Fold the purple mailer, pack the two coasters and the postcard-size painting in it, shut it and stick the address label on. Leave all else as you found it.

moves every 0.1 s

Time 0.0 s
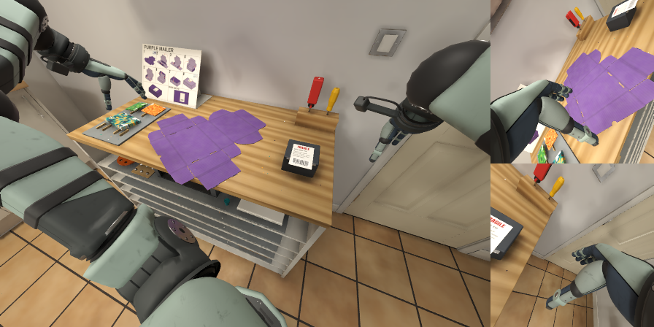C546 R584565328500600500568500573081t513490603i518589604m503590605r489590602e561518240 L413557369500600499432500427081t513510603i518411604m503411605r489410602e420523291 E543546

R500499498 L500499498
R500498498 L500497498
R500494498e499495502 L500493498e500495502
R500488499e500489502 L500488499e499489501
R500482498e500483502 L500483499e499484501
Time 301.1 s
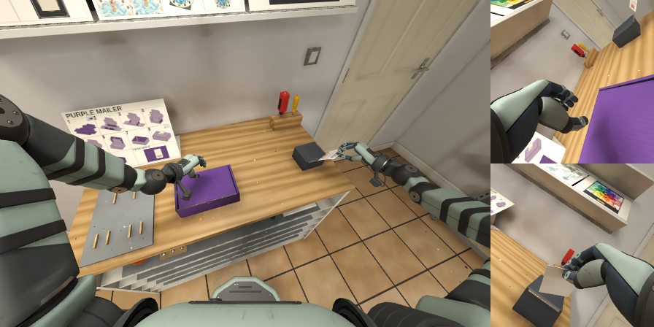C550 R595619363445570547474433569000t512536603i518544604m504550604r489554601e624574262 L459625345515593534461537416031t513482604i518439605m504439605r489439602e423527286 E500550

R499498498
B499500504
B496500517
B493499534
B489498550
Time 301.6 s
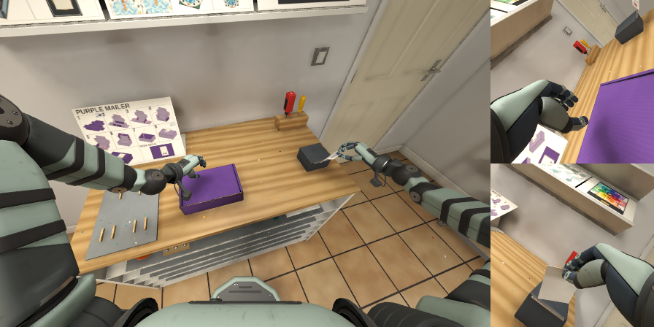C550 R595620363445570546474433569000t512536603i517543605m504549604r489554601e624574261 L459625345515593534461537416031t513482604i518439605m504439605r489439602e423527285 E500550

B487498559
B486498563
B487498561
B489498553
Rt503506498i500493497 B492498538
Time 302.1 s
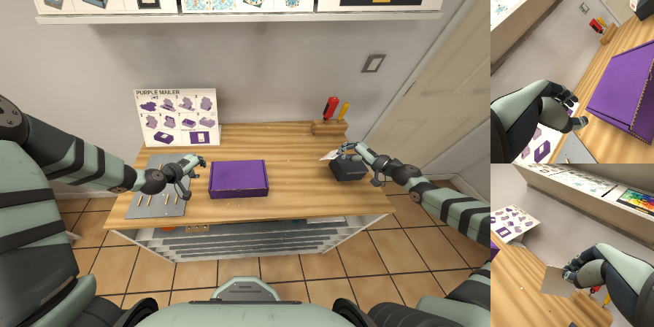C550 R596619363445570547474433569000t512536603i517543605m504549604r489554601e624574264 L459624345516593534461538416031t513482604i518439605m504439605r489439602e423527284 E500550

B496499521
hold
hold
hold
hold
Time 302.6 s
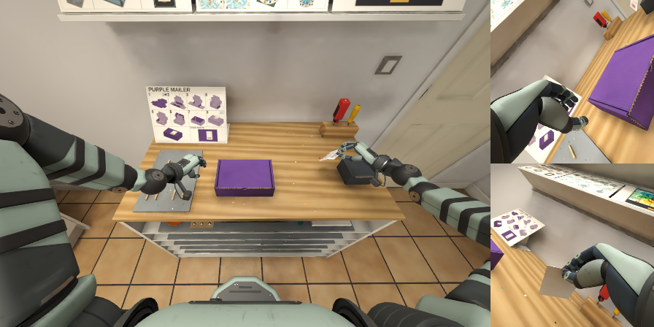C550 R595620363445570546474433569000t513536603i518543605m504549604r489554601e624574261 L459625345515593534461537416031t513482604i518439605m504439605r489439602e423527286 E500550

hold
R477500496500504502500
R455502495500508503500
R446502495500510504500
R447502495501510504500t503508498i499492497
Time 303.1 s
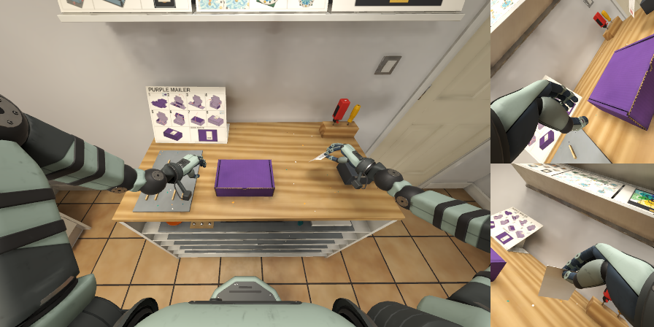C550 R580620362447567552483432571000t513536603i518543605m504549604r489554601e625574261 L459624345515593534461537416031t513482604i518439605m504439605r489439602e423527286 E500550

R447503494501509504500t503506498i499493497
R448503495500509504500
R448503495500510505500t503506498i499492497
R447503495501510505500e482513532
R447503495501509504500
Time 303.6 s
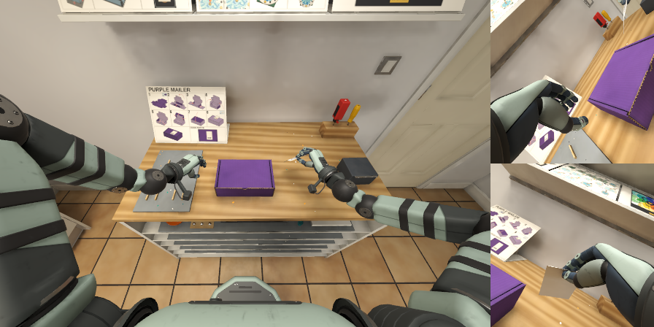C550 R555622360451563560500431572000t513536603i518543605m504550604r489554601e619577273 L459624345515593534461537416031t513482604i518439605m504439605r489439602e423527286 E500550

R448503495500509504500
R448502495500510504500
R448503495501510504500
R447503495501510504500t504508497i499492496m500498500e446539536
R448503495501509504500t504510497i499491496e443548525 L501500500500501500500t500502500i500498500m500498500r500498500
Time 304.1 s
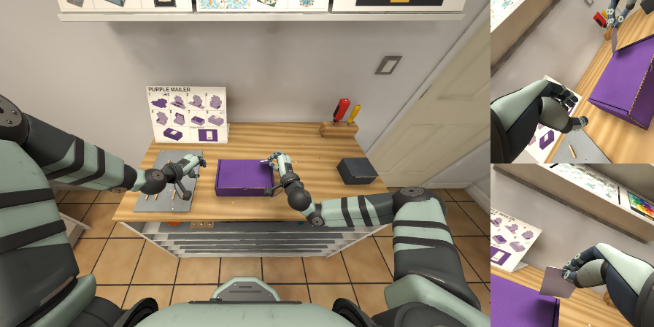C550 R524624358459559570520431570000t513535604i518543605m504549604r489554601e597591294 L459624345515593534461537416031t513482604i518439605m504439605r489439602e424527286 E500550

R453503495500508504500t504511495i499490495e444553511 L506503506498505501500t500504500i500495500m500495500r500496500
R458502495500508504500t504512495m500498499e449562494 L512506513496510503500t500504500r500496500
R469505496501507502500t503510496e458561480 L516508517495513504500
R487512496501503500500t503512495i497490495e479542477 L519509520495515505500
R498517494501500499500m500497499e497523482 L521510521495517505500
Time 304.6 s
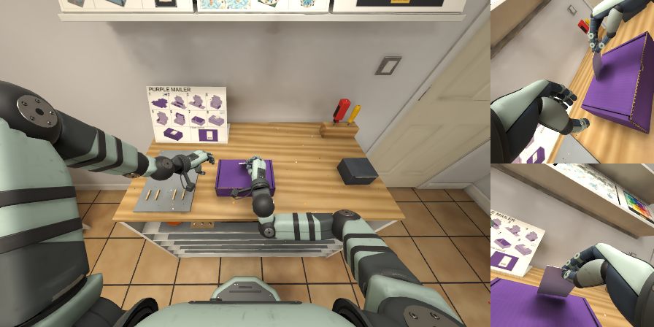C550 R505627356464557574532433567000t513536603i519542605m504549604r489554601e575620290 L466629353516596524444529423039t513486604i518434605m504434605r489435602e431530291 E500550

R502518492502498499500t503507497i498492496m500499499e503516484 L522510522494517505500
R501518491502498499500t504506498e504515484 L522510523494517505500
R501517489501498498500i499492497m500499500e503515483 L521511523494517505500
R500513489e502512485 L517509518495514505500
R499507493e501506492 L509504508
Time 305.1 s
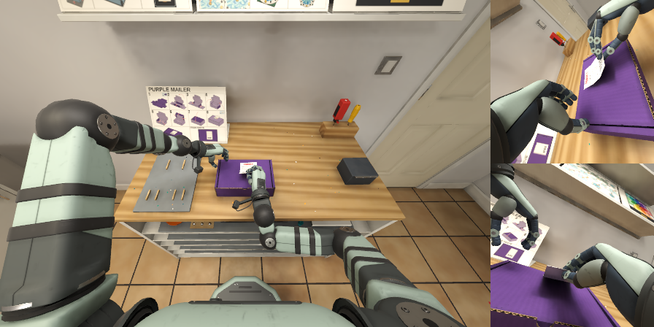C550 R505636352464557574528431567000t513535604i518543605m504549604r489554601e576628281 L476634364513599510422516440040t513486604i518434605m504434605r489434602e439542300 E500550

Re500501499
L500499498
R500498498
hold
hold
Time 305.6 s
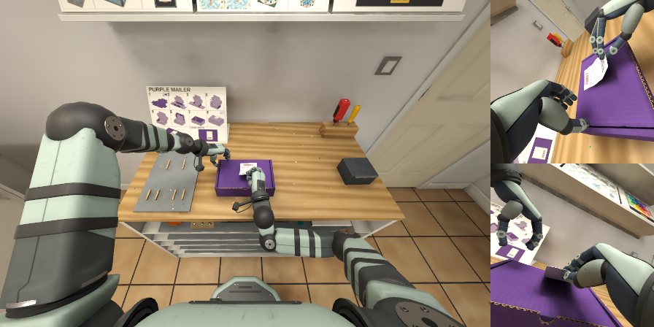C550 R505637351464557574528431567000t513535604i517543605m504549605r489554601e576629280 L477635365512599508419514442040t513486604i518434605m504434605r489434602e440543301 E500550

hold
hold
L500499500
R501500498
L500500500
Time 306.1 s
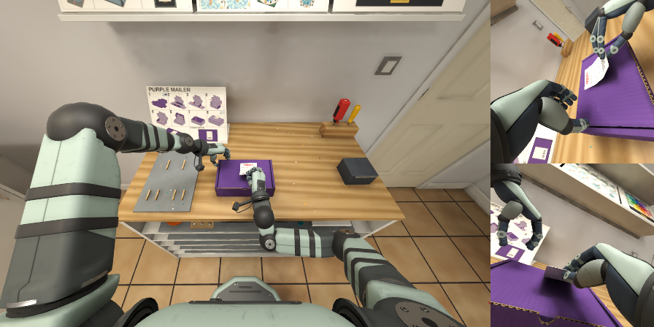C550 R505637351464557574528431567000t513535604i517543605m504549605r489554601e576629280 L477635365512599508420514442040t513486604i518434605m504434605r489434602e440543301 E500550

L500500500500501500500
L500499499
L501499499
L512500499499503501500
L526502500499507503500
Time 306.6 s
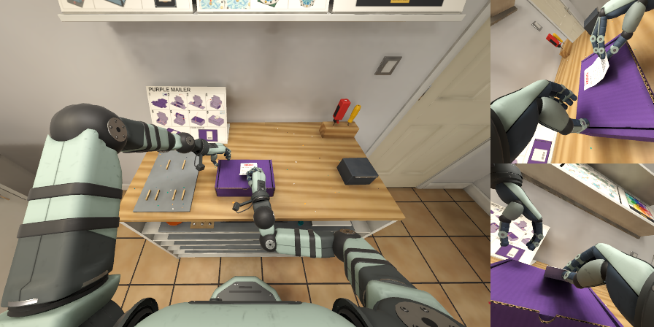C550 R505638351464557574528431567000t513535604i517543605m504549605r489554601e576629280 L479635366511599507418513444040t513487604i518434605m504434605r489434602e441544301 E500550

L534504502498509504500
R501499499 L535504502498510505500
L533505501498510504500
L532508500498509504500
L530513500498509504500
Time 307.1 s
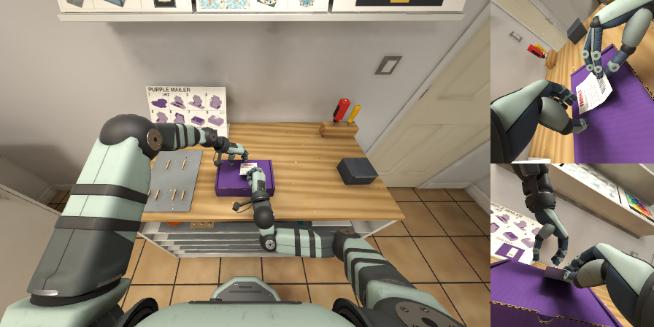C550 R505637351464557574528431567000t513535604i517543605m504549605r489554601e576629280 L497639367504600502409505460040t513487604i518434605m504434605r489434602e453551305 E500550

L527517500499509504500
L518516499499507503500
L507511499500503501500
L500508499
L498508498
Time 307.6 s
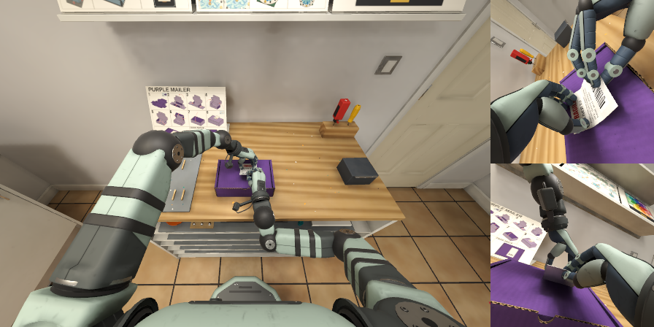C550 R505637351464557574528431567000t513535604i517543605m504548605r489554601e576629280 L505646367500600500405500469039t513487604i518435605m504435605r489434602e458561306 E500550

Rt502506498i500493497 L498506498
Rt502507498
Rt503509497i500492496m500499499
Rt503508497
Rt502504499i499495498m499500500 Lm499499501
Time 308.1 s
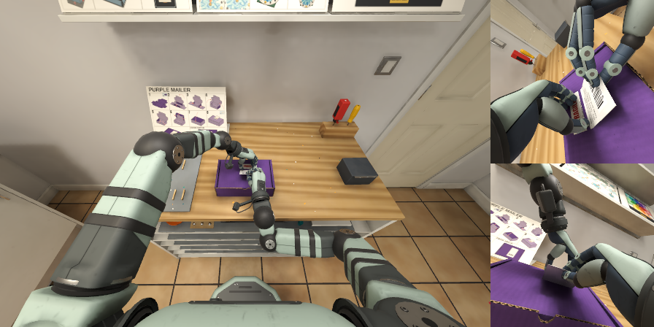C550 R505638351464557574528431567000t513535604i518543605m504548604r489554601e576629281 L505647367501600501405501469039t513487604i518435605m504435605r489434602e458562307 E500550

Rt501502499i499498499m500500501
Rt500499500i499500500 Lm499498501
Rm501501500r500501500
Rt500499500i500501500r500502500
Rt501499500i501501500m500502500
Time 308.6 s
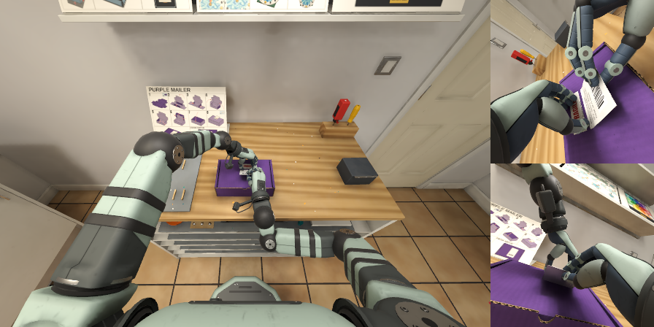C550 R505637351464557574528431567001t512533604i517544605m504549605r489555601e576629281 L505647368501600501405501469039t513487604i518435605m503435605r489434602e458562307 E500550

Rt501497500i501503500m500503500r500503500
Rt501492500i500508500m500506500r500506500 Li500499501m499497502
Rt501488500i500511500m500509500r500509501
Rt502487500i500510500m499507500r500507501
Rt503490500m499503500r500503500
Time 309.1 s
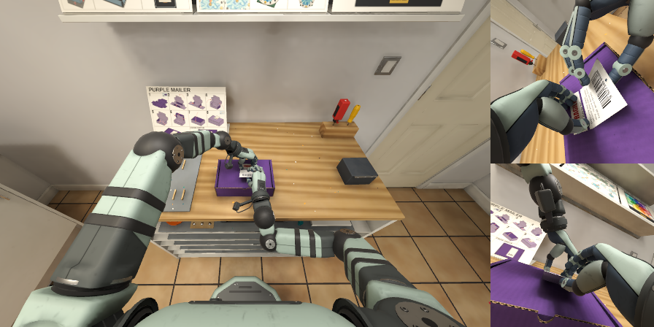C550 R505638351464557574528431567023t510521604i518555605m504558605r489564602e576629281 L505646368501600501405501469039t513487604i517435606m503436605r489434602e458562307 E500550

Rt504493500m500499500r500499500 Lm500496501
Rr500498500
R498500496r500497500 Li500498500
R499501493t505499501e500505493
R499501492t505500501r500497500e501508490 Lm500495501
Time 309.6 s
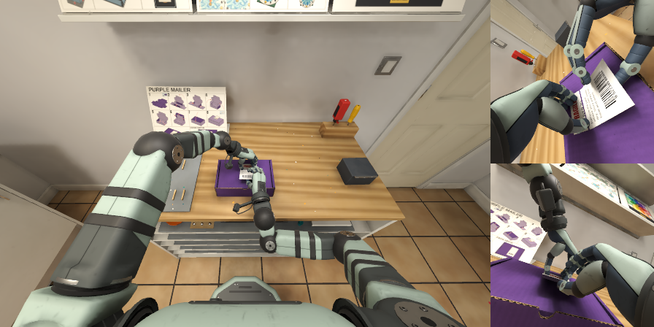C550 R506638350464557574528431567026t512518604i518557605m504557605r489561602e576630279 L505647367501600501405502469039t513487604i518435606m504435605r489434602e458562307 E500550

R500500490t505501501r500497500e501508490
R502499488t502503500r500497500e502508488
R504499487t498504500r500497500e503509485 Li500499499
R505500486e503510483
R505499487t498502500r500499500e503510482
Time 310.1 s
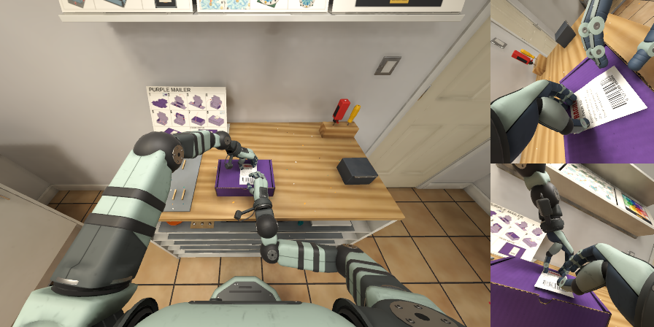C550 R507638343464557574528431567023t514521605i518557605m504557605r489557602e577635272 L505646368501600501405501469040t513487604i518434605m504434605r489434602e458562307 E500550

R503499491e502507487 Li500501500m499497502
hold
R500500499
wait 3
Lm500496502
R499501501
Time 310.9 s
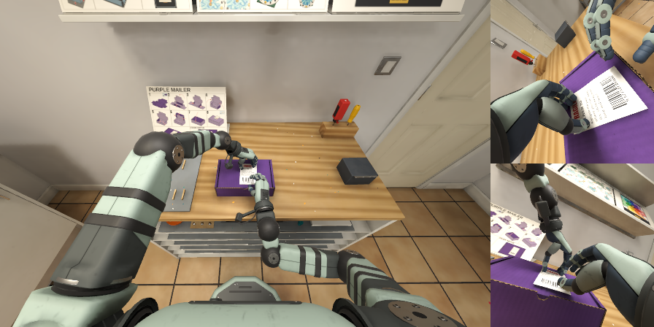C550 R508638342464557574528431567022t513522605i518557605m504557605r489557602e577637269 L505646368501600501405501469040t513487604i518435605m503435605r489434602e458562307 E500550

hold
Lt499500500
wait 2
R510497499492495493500t500497500i500504501m500503501r500504500
R520494498485489487500t500493500i500507501m500507501r500507500 Lm500495502
R521494500485489486500t500490500i500510500m500510500r500510500
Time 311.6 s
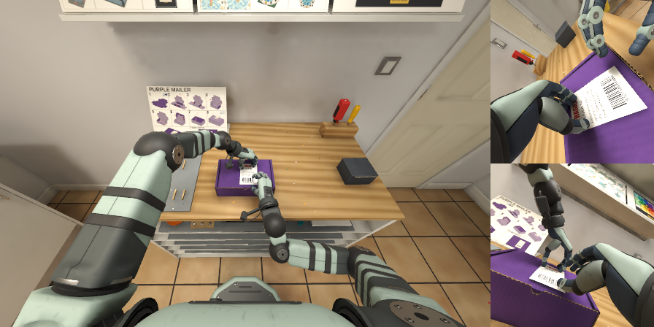C550 R512637342464568564516437576028t513519605i518560606m504560605r489560602e587631271 L505646368501600501405502469040t512487604i518435605m503434605r489434602e458562307 E500550

R517497503488491488500r500508500
R513498505489492490500e540457513 Lm499495502
R510500507489493491500e534457512
R508501508491494492500e523465509 Lt500499500
R507503508492495492500e513474508 Lt501499500
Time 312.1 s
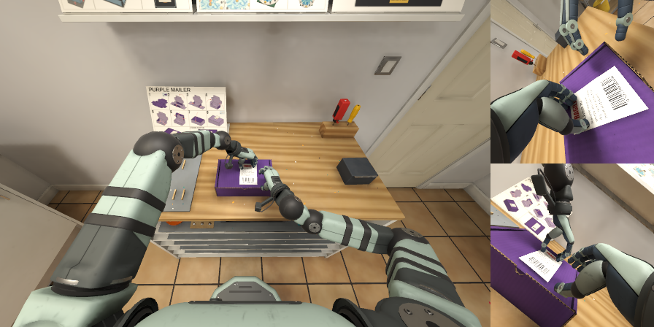C550 R519637345472585545493452587043t513512605i518567605m504567605r489568602e604612277 L505646368501600501405501469040t512487604i518435605m503435605r489434602e458562307 E500550

R506503508492494493500e505480510
R506504510491494492500e499483515
R508506513488493489500e491482522
R508507517485491488500 Lm500494501
R508508520483490486500
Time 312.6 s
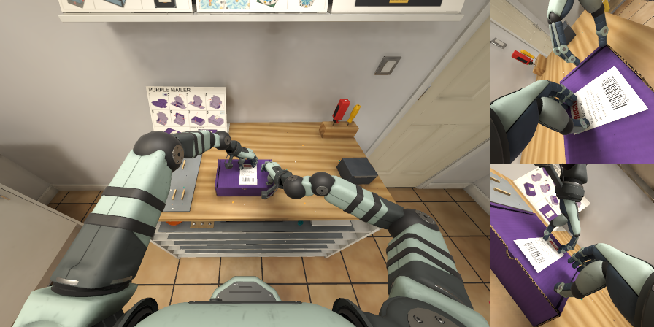C550 R523640351483595525476472593043t513512605i518567605m504567605r489568602e602601286 L505646368501600501405501469039t513487604i518435605m503435605r489434602e458562307 E500550

R508508521482489484500 Lm500494502
R507509515486491487500
R503513506
R501513500 L499505498
R500509499 Lt500501500
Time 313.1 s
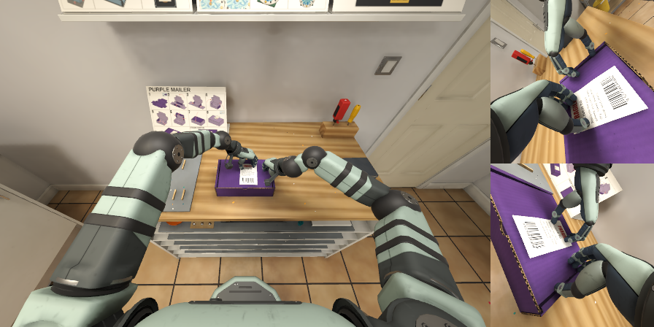C550 R527646357498600505462494592043t513512605i518567605m504567605r489568602e594596294 L505646368501600501405501469039t513486604i518435605m504435605r489434602e458561307 E500550

R500505499 L499505493m499494502
L499505485
R500503499 L499504478
L500504475
L500504475m501500501
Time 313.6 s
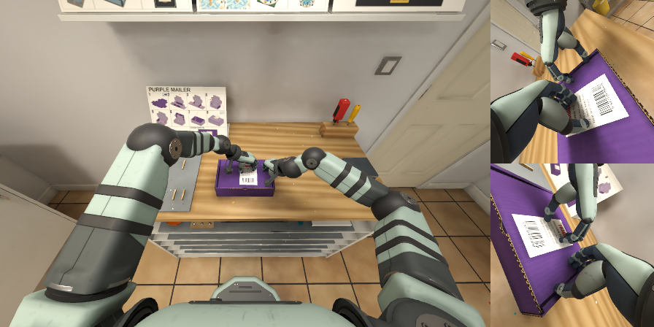C550 R527646357498600505462495592044t513511604i518567605m504567605r489568602e594596294 L505646361501600501405501469042t512487604i518435605m502429606r489434602e459555305 E500550

L499504476
L499504477t501496500i500502500m501502499
Rt499501500 L499503477t500490499i500505500m501504499
L499502487t501486498i500507500m501506499
L499501505t500503500i500498500
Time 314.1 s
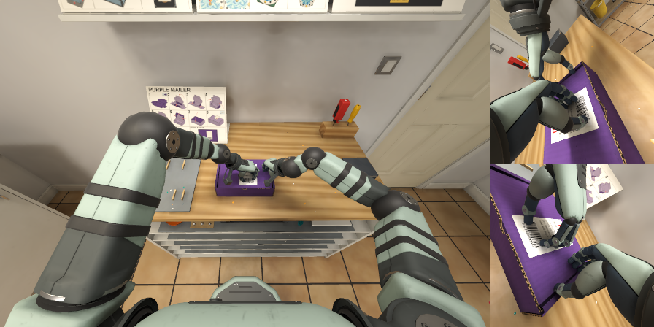C550 R527646357498600505462495592044t513511604i518567605m504567605r489568602e594596294 L505647351501600501405501469030t513479604i518439605m503432605r489434602e461548303 E500550

L498501516m501504500
L498501520t499510501
L498501520
L498501520m500498501
L498502520i500499501
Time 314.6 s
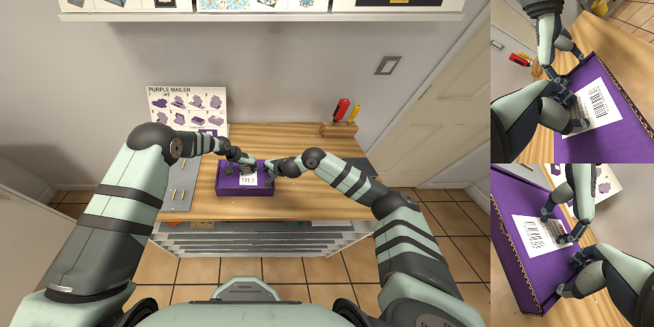C550 R527646357498600505462495592044t513511604i518567605m504567605r489568602e594596295 L505647361500600500405501469038t513487604i518435605m504437604r489434602e459556306 E500550

L498502520m499497501
L498502520m499496501
L498503520
L498503514i499499500m500497501
L498504506
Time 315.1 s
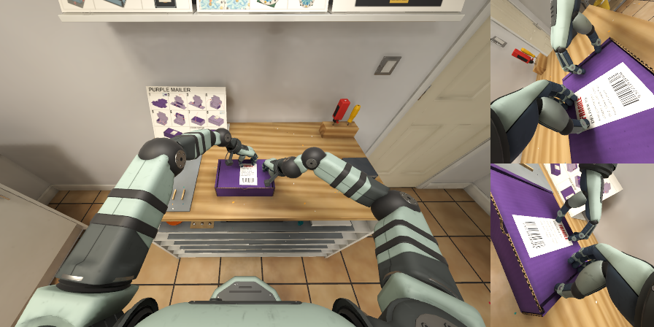C550 R527646357498600505462495592043t512511604i518567605m504567605r489568602e594597295 L505646371501600500405501469040t513487604i518435606m503434605r489434602e458567308 E500550

hold
Li499498500
Rt500499500
R502492498502497501500 L495492498501496500500
R506473497505493503500e514494492 L491475496502490498500
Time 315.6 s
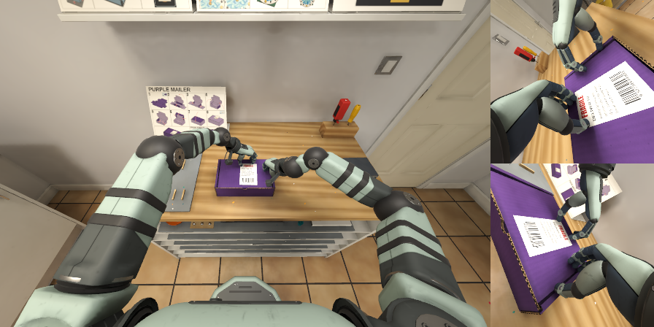C550 R527644356497600507459493591043t512511604i518567605m504567605r489568602e595596293 L504644371502600501406502465041t513487604i517434605m504433606r489434602e457565307 E500550

R514461493508491504500 L482467490503486496500m500501500
R524463486509490504500 L470472481504486495500i500501500
R531467483509490505500 L461480478504486495500
R534471484508490505500 L458486479503486495500
R525481490506492503500 L459490480503486495500
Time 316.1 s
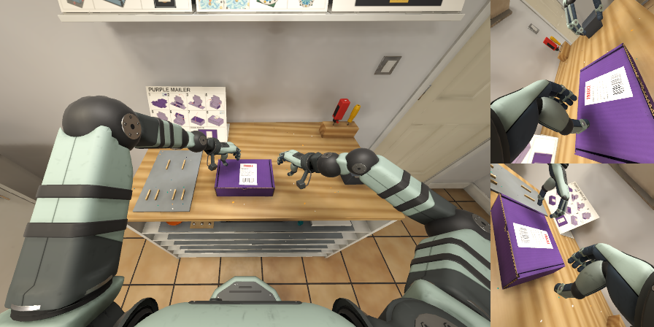C550 R542626351486597521445475580044t512511604i518567605m504567605r489568602e613589279 L486632363509599510420513442040t512487604i517434605m504434606r489434602e448540300 E500550

R510492496 L459491480503486495500
L458490480503486495500
L457490480503486495500
L458489479503486495500
L460489479503487495500
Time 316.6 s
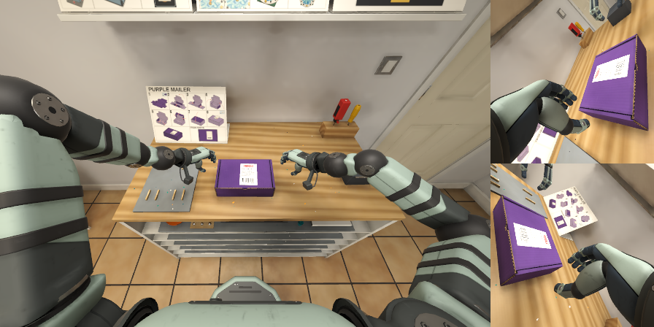C550 R543625350485597521444474578044t512511604i518567605m504567605r489568602e616588275 L464626352514597519440524424040t512487604i517434605m504434606r489434602e433529291 E500550

L471492485502491497500
L487497493501496499500
L497500498
hold
hold
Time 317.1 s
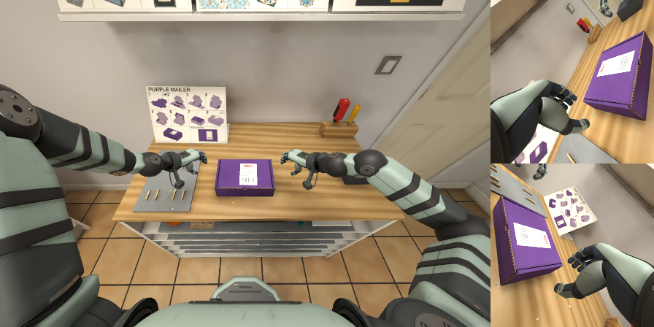C550 R543625350485597521444474578044t512511604i518567605m504567605r489568602e616588275 L458625350515596522445526421040t512487604i517434605m504434606r489434602e427527287 E500550

hold
R499498498
R499498498 L499499498
hold
hold
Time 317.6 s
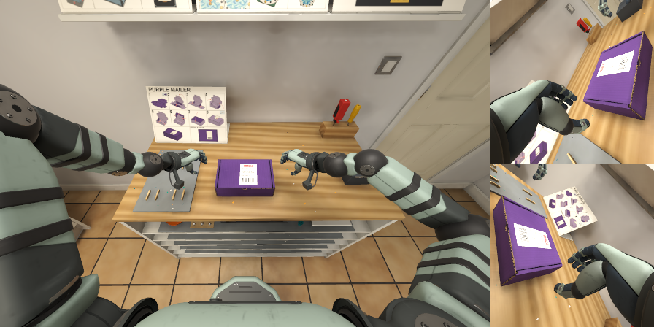C550 R543625350485597521444474578044t512511604i518567605m504567605r489568602e616588276 L458625350515596522445526421040t512487604i517434605m504434606r489434602e427527287 E500550

hold
hold
hold
R500499498
hold
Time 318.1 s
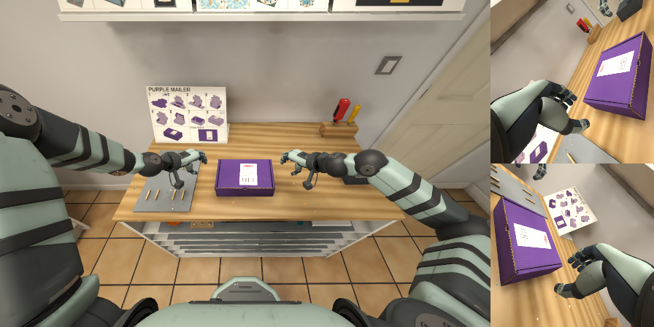C550 R543625350485597521444474578044t512511604i518567605m504567605r489568602e616588275 L458625350515596522445526421040t512487604i517434605m504434606r489434602e427527287 E500550

done
